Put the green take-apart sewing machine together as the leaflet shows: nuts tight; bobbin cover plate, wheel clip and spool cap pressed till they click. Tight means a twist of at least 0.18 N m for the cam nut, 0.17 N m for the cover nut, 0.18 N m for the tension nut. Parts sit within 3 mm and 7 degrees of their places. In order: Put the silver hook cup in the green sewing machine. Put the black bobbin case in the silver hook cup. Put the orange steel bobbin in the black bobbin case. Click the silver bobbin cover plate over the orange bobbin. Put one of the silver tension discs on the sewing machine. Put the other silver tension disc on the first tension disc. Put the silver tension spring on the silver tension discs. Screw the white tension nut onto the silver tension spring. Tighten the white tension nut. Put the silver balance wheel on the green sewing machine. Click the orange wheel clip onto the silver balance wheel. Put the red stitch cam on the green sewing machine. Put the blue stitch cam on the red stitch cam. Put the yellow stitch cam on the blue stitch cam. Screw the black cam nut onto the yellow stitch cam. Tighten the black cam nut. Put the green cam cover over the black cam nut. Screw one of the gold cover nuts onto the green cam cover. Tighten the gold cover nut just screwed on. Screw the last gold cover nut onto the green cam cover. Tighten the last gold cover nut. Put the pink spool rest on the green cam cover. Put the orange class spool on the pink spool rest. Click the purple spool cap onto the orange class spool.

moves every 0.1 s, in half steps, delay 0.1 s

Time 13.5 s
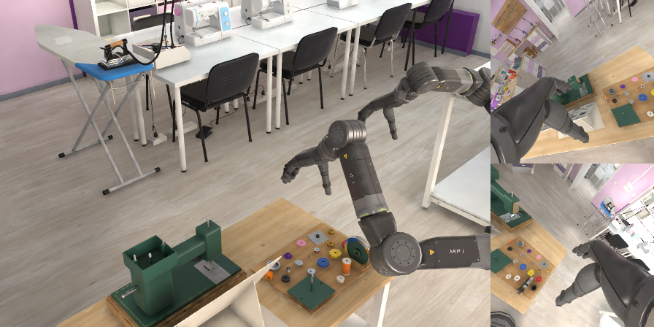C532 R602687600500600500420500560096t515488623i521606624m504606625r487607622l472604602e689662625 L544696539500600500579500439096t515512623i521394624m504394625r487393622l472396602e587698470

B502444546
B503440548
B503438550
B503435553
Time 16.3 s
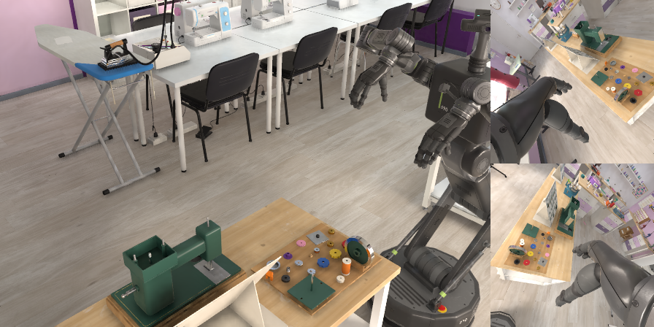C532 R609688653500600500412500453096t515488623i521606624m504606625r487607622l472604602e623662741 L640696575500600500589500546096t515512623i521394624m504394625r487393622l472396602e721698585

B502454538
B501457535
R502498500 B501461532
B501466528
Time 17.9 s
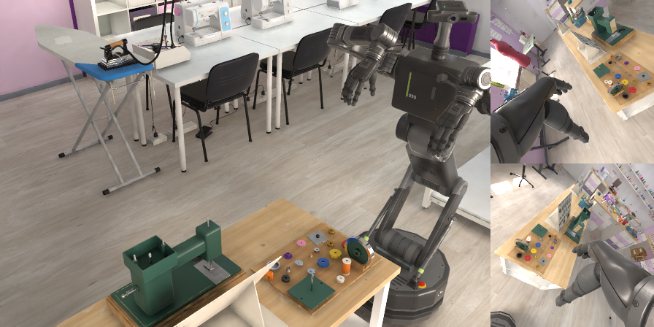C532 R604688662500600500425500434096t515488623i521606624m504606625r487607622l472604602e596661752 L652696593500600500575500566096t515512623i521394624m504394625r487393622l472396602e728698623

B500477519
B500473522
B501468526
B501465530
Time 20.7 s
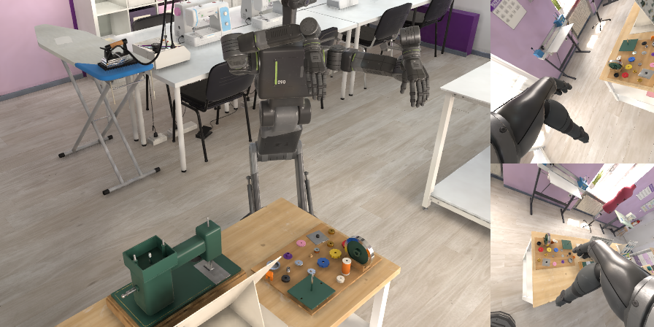C532 R566687680500600500514500401096t515488623i521606624m504606625r487607622l472604602e487662722 L650696682500600500486500599096t515512623i521394624m504394625r487393622l472396602e667698761

B504429560
B504431558
B503434556
B503436554
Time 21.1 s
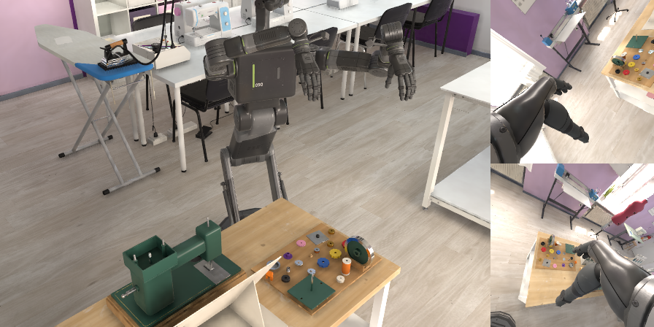C532 R558688678500600500531500405096t515488623i521606624m504606625r487607622l472604602e474662707 L641696695500600500469500595096t515512623i521394624m504394625r487393622l472396602e644698776

B503438553
B503441550
B503445547
B502448544
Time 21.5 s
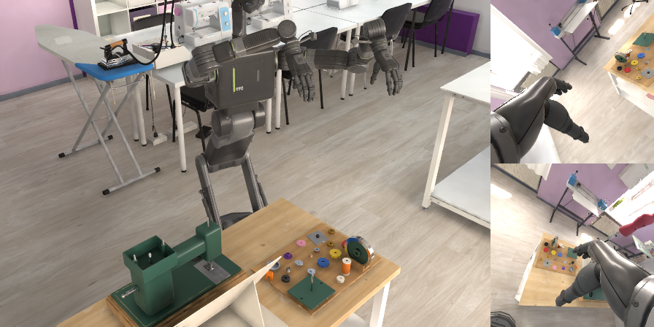C532 R552688676500600500546500411096t515488623i521606624m504606625r487607622l472604602e464662691 L631696706500600500455500589096t515512623i521394624m504394625r487393622l472396602e622698786

B502450542
B501454539
B502458536
B501462532
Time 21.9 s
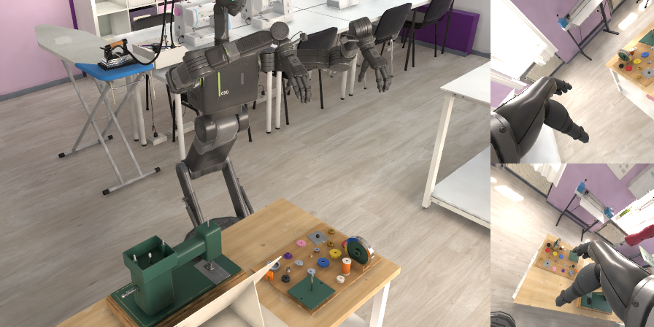C532 R547688673500600500556500417096t515488623i521606624m504606625r487607622l472604602e458661678 L622696712500600500444500583096t515512623i521394624m504394625r487393622l472396602e603698792

B501466528
B501470526
B501475522
B500479518
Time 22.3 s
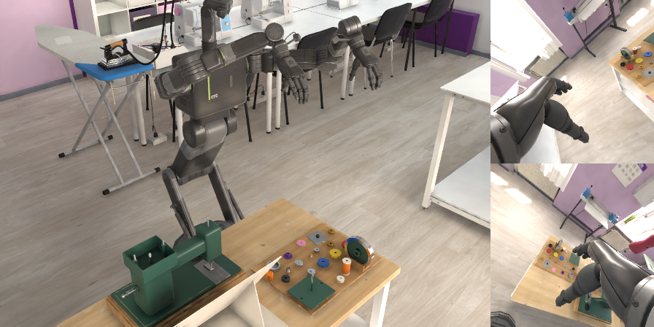C532 R544688671500600500563500422096t515488623i521606624m504606625r487607622l472604602e455661668 L615696717500600500437500578096t515512623i521394624m504394625r487393622l472396602e589698794

B500483514
B500487511
B500492507
hold
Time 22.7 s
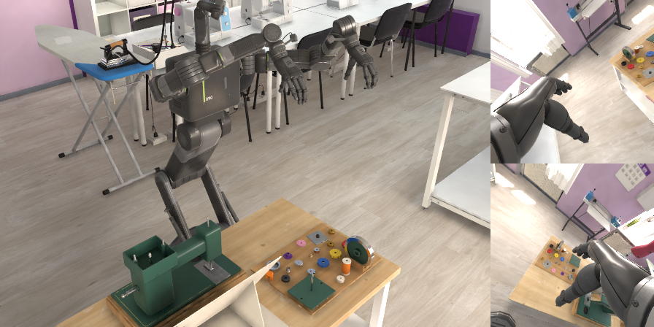C532 R542688670500600500566500425096t515488623i521606624m504606625r487607622l472604602e454661663 L611696719500600500434500575096t515512623i521394624m504394625r487393622l472396602e583698795

hold
hold
hold
hold
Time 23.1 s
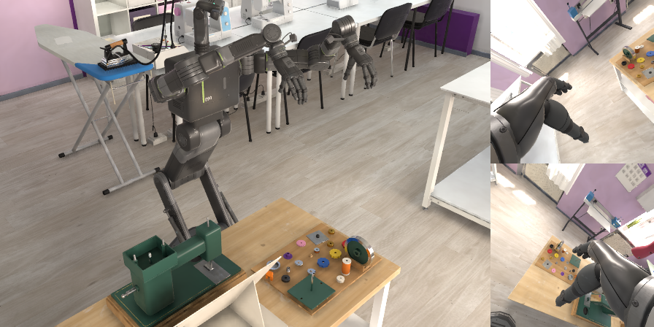C532 R543688670500600500567500426096t515488623i521606624m504606625r487607622l472604602e454661662 L611696719500600500434500575096t515512623i521394624m504394625r487393622l472396602e582698795

hold
hold
hold
hold
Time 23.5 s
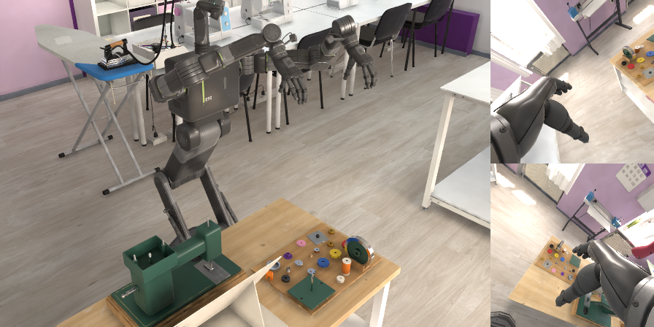C532 R542688670500600500567500426096t515488623i521606624m504606625r487607622l472604602e453661662 L611696719500600500434500575096t515512623i521394624m504394625r487393622l472396602e582698795

hold
B502496493
B506489479
B510480463
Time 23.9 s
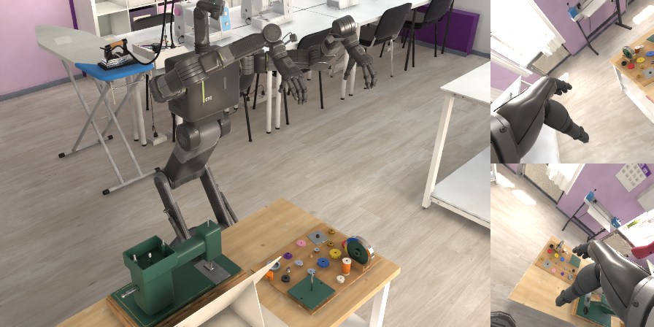C532 R542687670500600500566500425096t515488623i521606624m504606625r487607622l472604602e453661662 L611696718500600500434500575096t515512623i521394624m504394625r487393622l472396602e582698794

B513472448
B516466437
B517462429
B518461427
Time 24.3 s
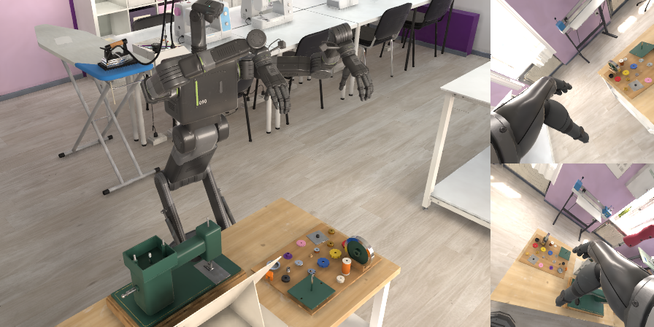C532 R524688648500600500555500417096t515488623i521606624m504606625r487607622l472604602e433662652 L598696686500600500445500584096t515512623i521394624m504394625r487393622l472396602e580698765

B517461428
R500494512 B516464433
B514469443
B511476455
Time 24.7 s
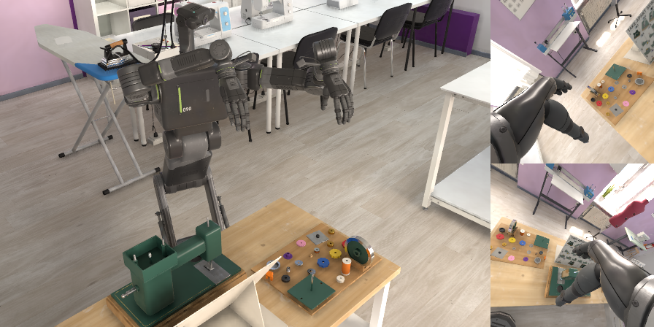C532 R491688620500600500537500407096t515488623i521606624m504606625r487607622l472604602e404661644 L572696643500600500463500593096t515512623i521394624m504394625r487393622l472396602e570698724

B508484469
B504493485
B504496490
B509493481
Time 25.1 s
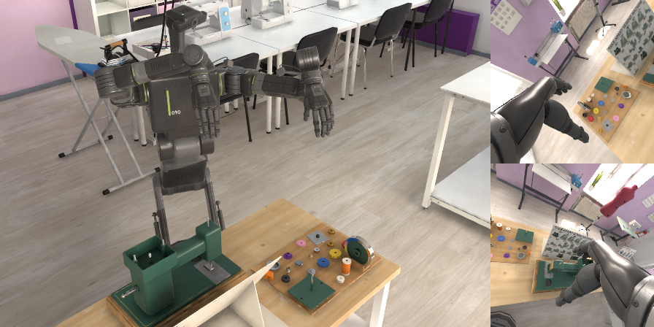C532 R472688610501600501528500404096t515488623i521606624m504606625r487607622l472604602e390661642 L555696624501600501473500596096t515512623i521394624m504394625r487393622l472396602e563698706

B518487463
B524481449
B530475437
B533471430
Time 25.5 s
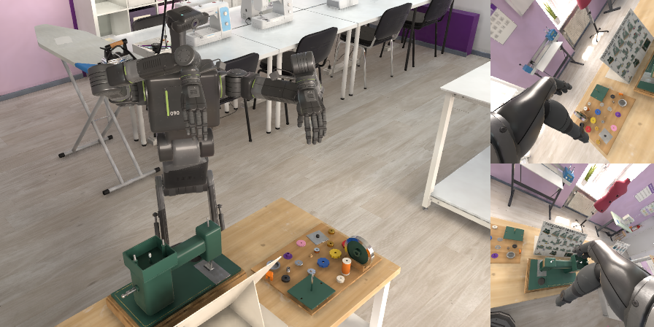C532 R461687602500600499519500402096t515488623i521606624m504606625r487607622l472604602e379662639 L545696609500600499482500598096t515512623i521394624m504394625r487393622l472396602e557698686

B535471427
B533471427
B531474432
B526478443
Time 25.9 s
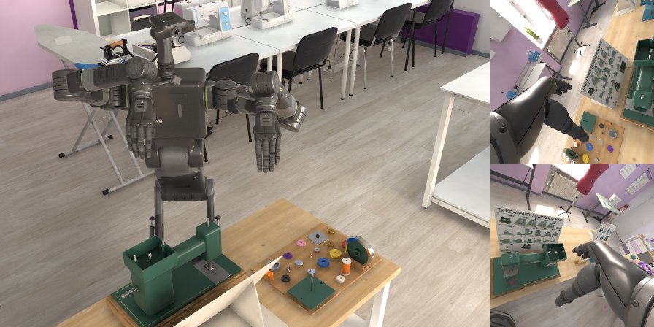C532 R423688581501600500498501400096t515488623i521606624m504606625r487607622l472604602e353662637 L507696570500600500502500600096t515512623i521394624m504394625r487393622l472396602e537698646

B521483455
B514488469
B507494485
hold
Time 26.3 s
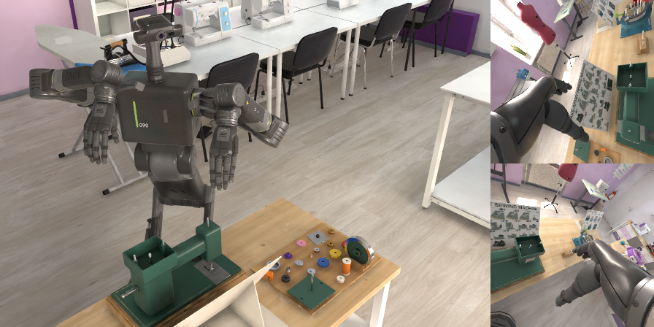C532 R398688574501600500485500401096t515488623i521606624m504606625r487607622l472604602e336661638 L479696552500600500516500599096t515512623i521394624m504394625r487393622l472396602e520698623

hold
hold
hold
hold
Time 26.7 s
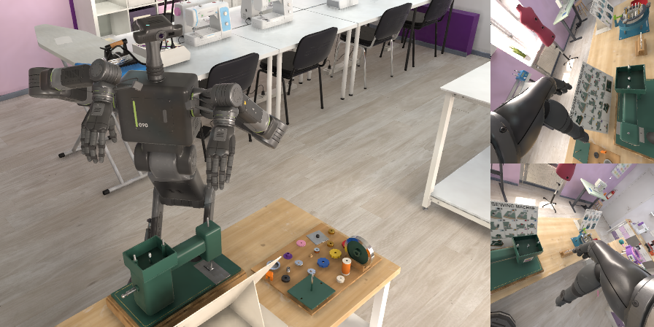C532 R398687575500600500484500401096t515488623i521606624m504606625r487607622l472604602e335661638 L479695552500600500517500599096t515512623i521394624m504394625r487393622l472396602e519698622

hold
hold
hold
L501496506
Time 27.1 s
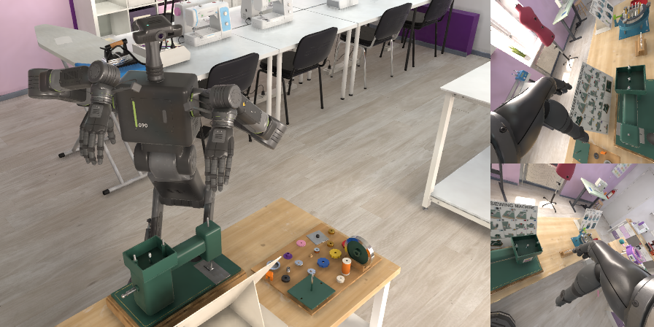C532 R397688573500600500484500401096t515488623i521606624m504606625r487607622l472604602e335662638 L478696551500600500517500599096t515512623i521394624m504394625r487393622l472396602e519698621

hold
hold
Lr500501500
Li501500500m501500500r500518501l500505503
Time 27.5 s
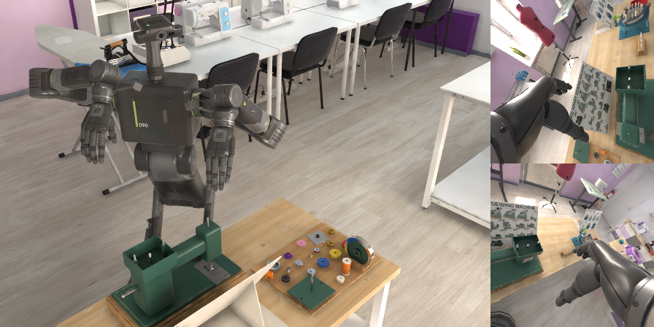C532 R398687574500600500484500401096t515488623i521606624m504606625r487607622l472604602e336661638 L479696551500600500517500599096t515512623i521394624m504394625r487393622l472396602e519698622

Li502500500r501547490l503533506
Lm502500500r502563461l507560489
Li502500500r502546449l507559460
Lr501520456l502532454
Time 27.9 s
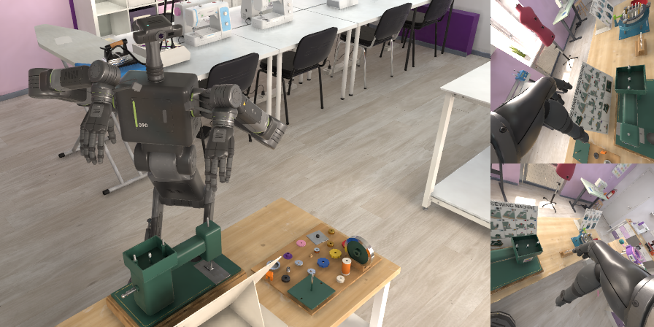C532 R397688574500600500484500401096t515488623i521606624m504606625r487607622l472604602e335661638 L478696551500600500517500599096t515512623i523395624m505394625r488440611l476429608e519698622

Ll501506468
Lr501500493l501499491
L498496500t500498501i500505501m500502500r501500497l501499496
L506494489499502504500t500493501i500511501m500508500
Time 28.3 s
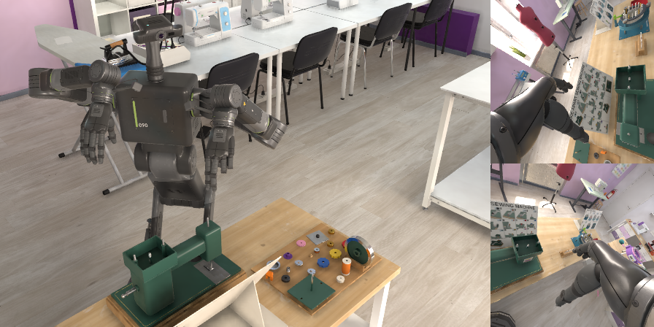C532 R397688574500600500484500401096t515488623i521606624m504606625r487607622l472604602e335661638 L478696551500600500517500599096t515512623i524395624m506394625r490460567l478461562e519698622

L514490474497502509500t500489501i500514501m500512500r500500499
L528488455498504514500t500488501i500512500m500512500l500500499
L537486440495508519500t500487500i500511500m500512500
L555490427494510525500t500488500i500504500m500512500
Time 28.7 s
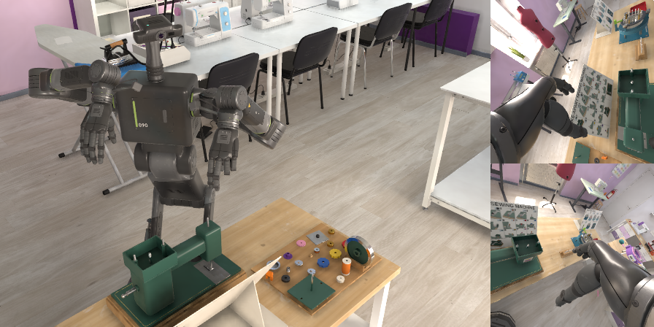C532 R397688574500600500484500401096t515488623i521606624m504606625r487607622l472604602e335661638 L481695546495600499518501598080t515502624i524409626m506405625r490460566l479461560e518698621

L567494421491512532500t500495500i500504500m500505500
L580508431489514536500t500496500i500502500m500505500
L589524446485514537500t500494500i500504500m500502500
L590550480485514535500t500499500i500501500m500502500
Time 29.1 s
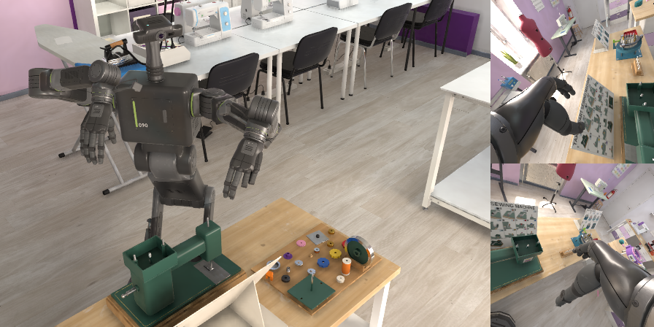C532 R397688574500600500484500401096t515488623i521606624m504606625r487607622l472604602e335661638 L493694531474597497525510596062t515492624i524415626m506415625r490460566l478461560e514695618

L583566514483512535500t500496500i500502500m500503500
L571580544483514533500t500501500i500499500m501500500
L560584562483514531500
L544584574482514527500i500499500m500499500
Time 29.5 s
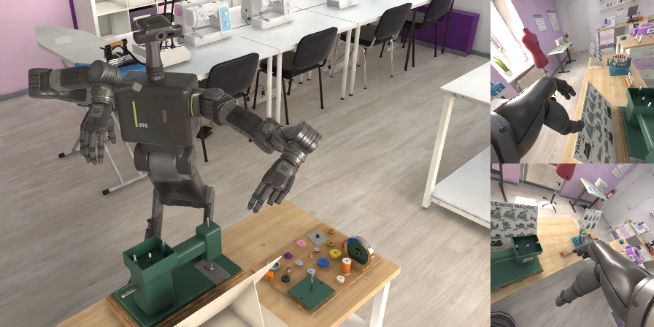C532 R397688574500600500484500401096t515488623i521606624m504606625r487607622l472604602e335661638 L509706530451587490530527592056t515488624i524417626m506418625r490460566l478461560e521705623

L535586580481514523500e563590583
L527586581482516517500
L522586580483516511500
L516588580484516502500
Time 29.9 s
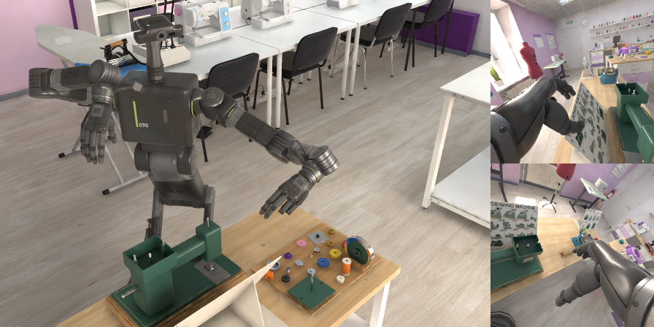C532 R398687574500600500484500401096t515488623i521606624m504606625r487607622l472604602e335661638 L517723545437576485533543584058t515489624i524416626m506417625r490460566l478461560e533723639

L514590581485516494500
L512590577486516486500
L508592576487518480500
L505594572488518474500
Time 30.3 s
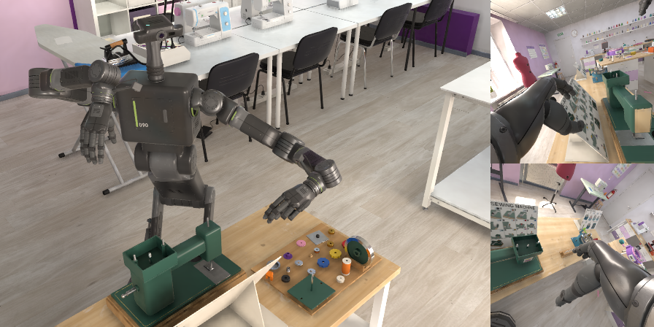C532 R397688574500600500484500401096t515488623i521606624m504606625r487607622l472604602e335662638 L521741560438576483543551575058t515489624i524416626m506417625r490460566l478461560e539733655

L503594570491518467500
L502590562493516465500e512510555
L499588557494516462500
L498588551496516462500
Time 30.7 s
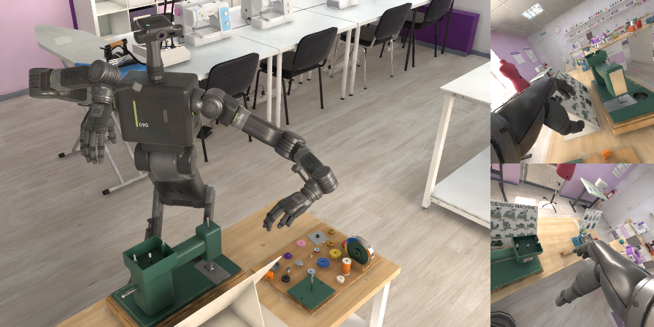C532 R397688574500600500484500401096t515488623i521606624m504606625r487607622l472604602e335662638 L523760573453587483561546565058t515489624i524416626m506417625r490460566l478461560e542738668

L497586547498516462500
L496590541498516462500
L496592537500516462500
L497596531500514462500e500504516
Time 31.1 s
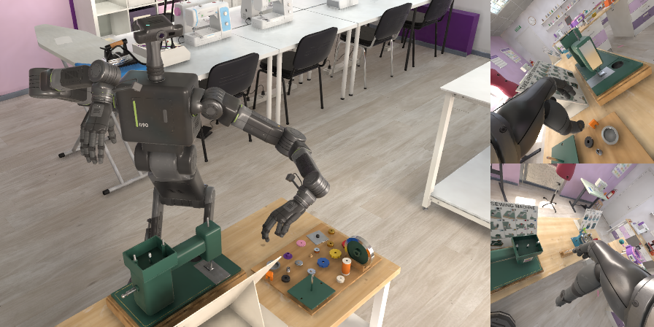C532 R397687574500600500484500401096t515488623i521606624m504606625r487607622l472604602e335662638 L523779582475596485577529557058t515489624i524416626m506417625r490460566l478461560e542739676

L496598525500514464500e499504508
L495592519501512469500
L494582511502510475500
L497564507501506482500
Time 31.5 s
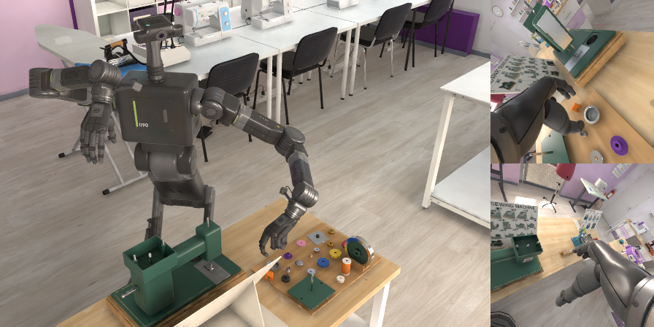C532 R397687574500600500484500401096t515488623i521606624m504606625r487607622l472604602e335662638 L524799587498599487587508549058t515489624i524416626m506417625r490460566l478461560e542741678

L496546503500504490500
L498524502499502496500
hold
hold
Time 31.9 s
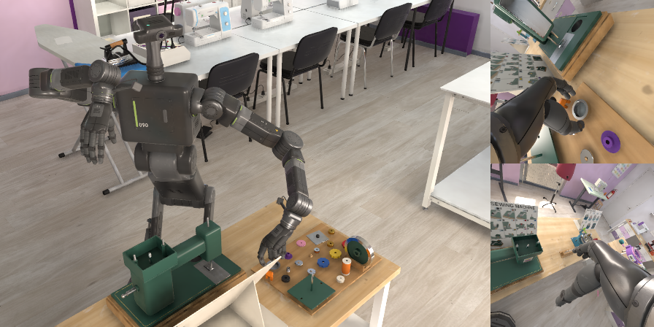C532 R397688574500600500484500401096t515488623i521606624m504606625r487607622l472604602e335662638 L524809588506599488589500546058t515489624i524416626m506417625r490460566l478461560e540744677

hold
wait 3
L498508500
L500518500
L500520500
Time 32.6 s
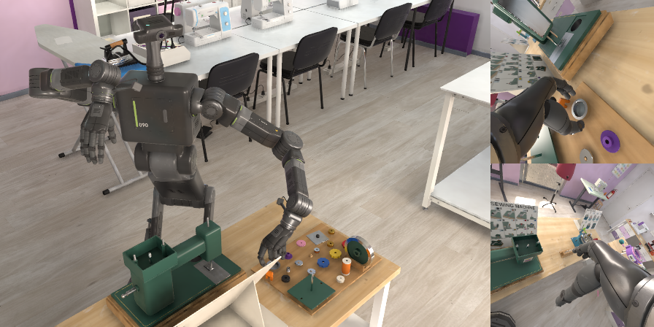C532 R397687574500600500484500401096t515488623i521606624m504606625r487607622l472604602e335662638 L524810588506599488589500546058t515489624i524416626m506417625r490460566l478461560e540745677

L500514500
L498508502
hold
L498498502
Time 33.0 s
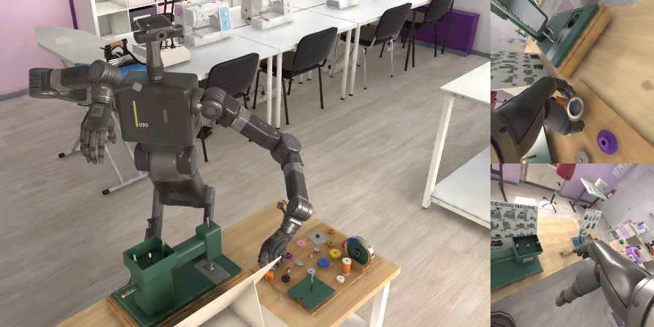C532 R397688574500600500484500401096t515488623i521606624m504606625r487607622l472604602e335662638 L524814588506599488589500546058t515489624i524416626m506417625r490460566l478461560e538747676

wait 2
Lt500494500i500505500m500506500
Lt500490500i500511500m500510500
Lt500496500i500502500m500502500
Li500501500m500501500
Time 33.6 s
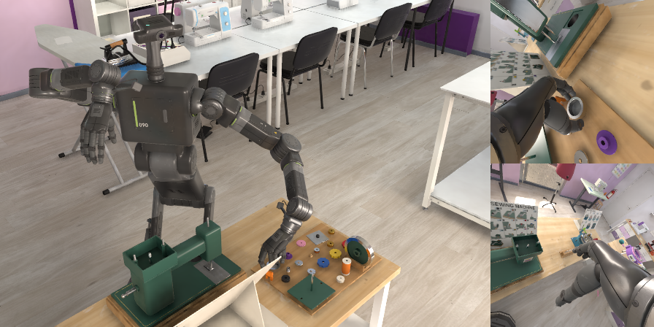C532 R397688574500600500484500401096t515488623i521606624m504606625r487607622l472604602e335662638 L524814588506599488589500546049t515485625i524421626m506422625r490460566l478461560e538747676

Lt500498499i500502499m500502499
Lt500492499i500507499m500506499r500500498l500500498
Lt501486498i499509499m500508498r500500497l501500497
Lt501486498
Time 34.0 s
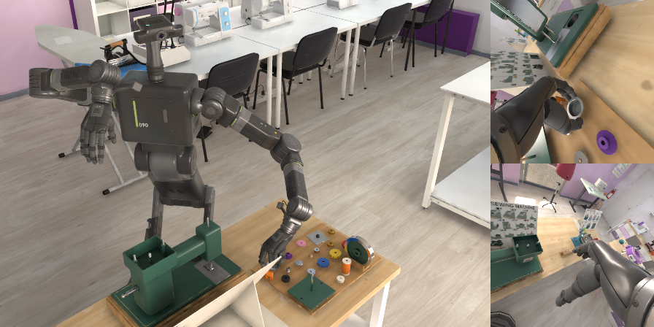C532 R397688574500600500484500401096t515488623i521606624m504606625r487607622l472604602e335662638 L524814588506599488589500546045t515483624i524424625m506424625r490460566l478461559e538747676

Lt501486498i499507499m500507499r500500497l501499497
Lt501486498i499507499r500500497
Ll500500498
Lm500507498r500500497l500500498
